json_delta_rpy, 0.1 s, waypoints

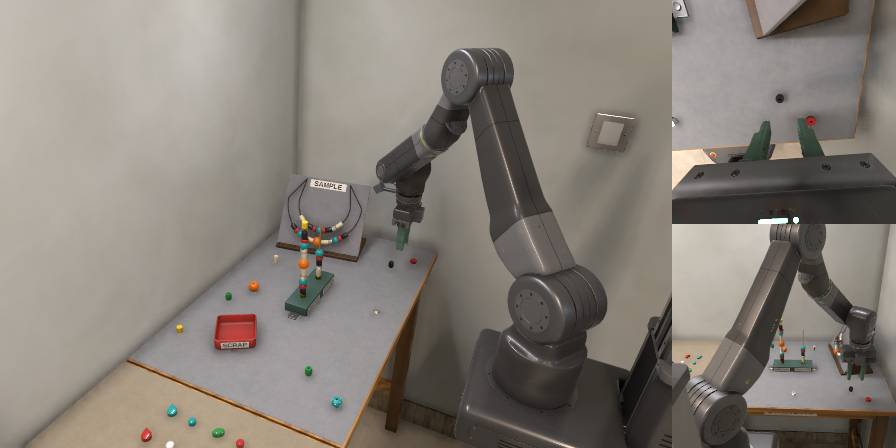R 429 -383 85, 0 1 -100, 1 -100 -1, 35. Base. Camera 162 775 748, 33 -82 -47, -91 -40 5

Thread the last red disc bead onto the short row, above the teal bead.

{"arm": {"position": {"x": -12.2, "y": -20.8, "z": -11.9}, "rotation": {"roll": -0.3, "pitch": 0.2, "yaw": 0.0}}, "base": {"forward": 0.5, "left": 0.3, "turn_left": 0.0}}
